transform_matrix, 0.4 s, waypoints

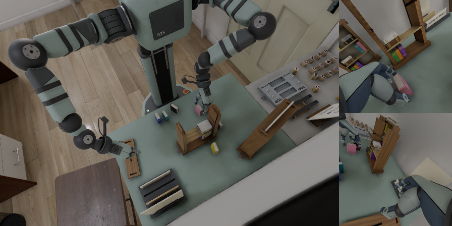R 437 -357 140, -17 25 -95, 82 57 1, 38, tips 13 5 105, 13 73 106, 5 37 62, -9 34 55. L 378 12 50, 1 -30 -95, -100 -3 0, 38, tips 13 -5 104, 13 -73 105, 5 -37 62, -8 -34 56. Base. Camera 744 -269 891, -44 14 -89, 47 88 -9
right matrix: -0.545 0.821 -0.170 0.437 0.781 0.571 0.253 -0.357 0.304 0.006 -0.953 0.140; gripper: 0.038; thumb: 0.013 0.005 0.105; index: 0.013 0.073 0.106; middle: 0.005 0.037 0.062; ring: -0.009 0.034 0.055
left matrix: 0.027 -1.000 0.008 0.378 -0.954 -0.028 -0.300 0.012 0.300 0.000 -0.954 0.050; gripper: 0.038; thumb: 0.013 -0.005 0.104; index: 0.013 -0.073 0.105; middle: 0.005 -0.037 0.062; ring: -0.008 -0.034 0.056
base: 0.000 0.000 0.000

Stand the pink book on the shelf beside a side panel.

right matrix: -0.545 0.821 -0.169 0.437 0.781 0.571 0.253 -0.357 0.305 0.006 -0.952 0.140; thumb: 0.013 0.004 0.105
left matrix: 0.027 -1.000 0.009 0.378 -0.954 -0.028 -0.300 0.012 0.300 -0.001 -0.954 0.050; gripper: 0.028; thumb: 0.013 -0.011 0.104; index: 0.013 -0.067 0.105; middle: 0.005 -0.037 0.063; ring: -0.009 -0.034 0.055
